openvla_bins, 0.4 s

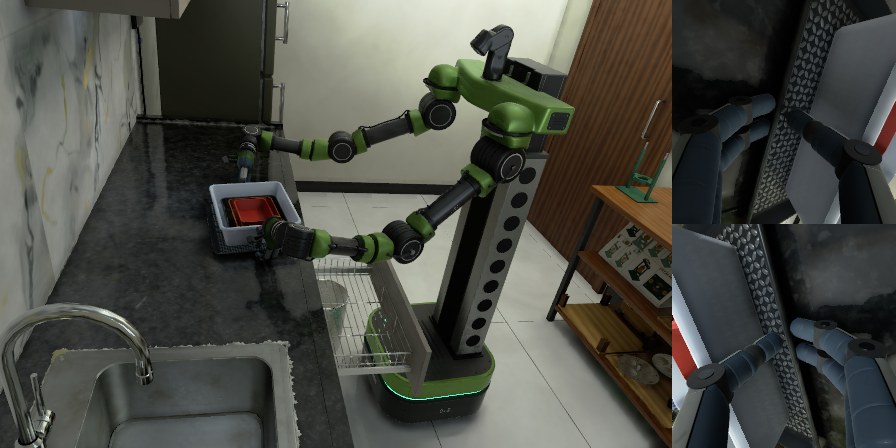R -332 -108 1763, -10 99 -13, -14 12 98, 8, tips 0 -10 145, 12 14 147, -12 17 146. L -223 70 1480, -45 40 80, -34 -90 26, 11, tips 0 11 146, 12 -16 147, -12 -18 146. Base. Camera 1709, 11 -86 -50

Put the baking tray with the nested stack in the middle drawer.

128 129 129 128 128 128 0 128 136 123 128 120 125 128 122 126 128 129 129 128 128 128 0 128 120 124 128 135 125 128 133 126 128 128 128
